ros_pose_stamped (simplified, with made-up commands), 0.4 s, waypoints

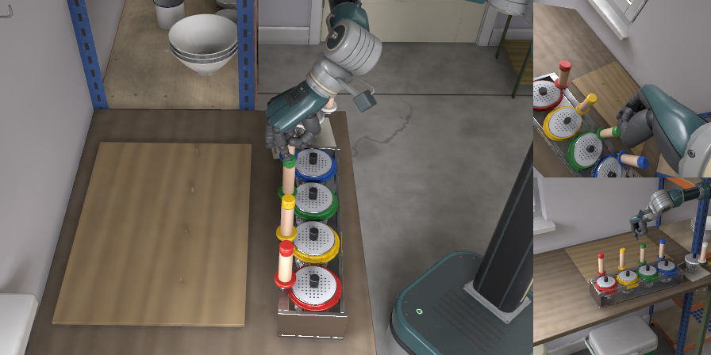R 581 -222 242, 0 0 -100, 93 -37 0, 0, tips 22 45 82, 17 51 125, 6 44 78, -10 40 67, -24 39 62. Base. Camera 1140 371 1047, -44 -52 -73, -77 64 1
pose: {position: {x: 0.5808, y: -0.2216, z: 0.2420}, orientation: {x: 0.829, y: 0.559, z: -0.001, w: 0.001}}
gripper: {position: 0.0000}
thumb: {thumb_x: 0.0223, thumb_y: 0.0455, thumb_z: 0.0822}
index: {index_x: 0.0169, index_y: 0.0512, index_z: 0.1255}
middle: {middle_x: 0.0058, middle_y: 0.0438, middle_z: 0.0781}
ring: {ring_x: -0.0101, ring_y: 0.0399, ring_z: 0.0673}
little: {little_x: -0.0236, little_y: 0.0389, little_z: 0.0622}
base: {forward: 0.0000, left: 0.0000, turn_left: 0.000}

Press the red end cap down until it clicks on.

pose: {position: {x: 0.6049, y: -0.1944, z: 0.2549}, orientation: {x: 0.850, y: 0.526, z: 0.015, w: 0.015}}
thumb: {thumb_x: 0.0214, thumb_y: 0.0444, thumb_z: 0.0801}
index: {index_x: 0.0168, index_y: 0.0480, index_z: 0.1241}
middle: {middle_x: 0.0057, middle_y: 0.0436, middle_z: 0.0751}
ring: {ring_x: -0.0104, ring_y: 0.0399, ring_z: 0.0657}
little: {little_x: -0.0223, little_y: 0.0385, little_z: 0.0609}
base: {forward: 0.0000, left: -0.0001, turn_left: 0.000}
